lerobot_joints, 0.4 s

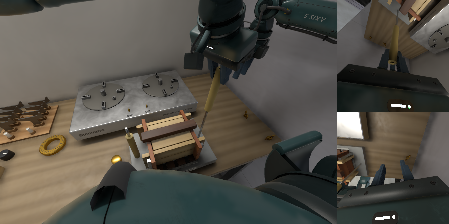R joints 123 69 -118 92 -79 93 2, 450 -430 1038, 0 0 -100, 31 -95 0, 40. L joints 119 -12 -88 82 107 -68 -154, 338 -236 1132, 15 -39 -91, 94 34 0, 20. Torso joints 390. Base. Head -18 48. Camera 104 -24 1316, 64 -21 -74, -31 -95 0
{"right_j1.pos": 123.4, "right_j2.pos": 69.2, "right_j3.pos": -118.4, "right_j4.pos": 91.5, "right_j5.pos": -78.7, "right_j6.pos": 92.7, "right_j7.pos": 1.8, "right_grip.pos": 37, "left_j1.pos": 118.6, "left_j2.pos": -11.7, "left_j3.pos": -87.5, "left_j4.pos": 81.8, "left_j5.pos": 107.2, "left_j6.pos": -68.0, "left_j7.pos": -153.6, "left_grip.pos": 18, "t1.pos": 389.8, "forward.pos": 0.0, "left.pos": 0.0, "turn_left.pos": 0.0, "pan.pos": -18.0, "tilt.pos": 47.9}

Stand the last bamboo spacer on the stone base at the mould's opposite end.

{"right_j1.pos": 123.5, "right_j2.pos": 69.2, "right_j3.pos": -118.4, "right_j4.pos": 91.5, "right_j5.pos": -78.7, "right_j6.pos": 92.7, "right_j7.pos": 1.8, "right_grip.pos": 37, "left_j1.pos": 117.3, "left_j2.pos": -11.7, "left_j3.pos": -88.7, "left_j4.pos": 83.3, "left_j5.pos": 105.6, "left_j6.pos": -66.6, "left_j7.pos": -152.5, "left_grip.pos": 0, "t1.pos": 389.8, "forward.pos": 0.0, "left.pos": 0.0, "turn_left.pos": 0.0, "pan.pos": -18.0, "tilt.pos": 47.9}
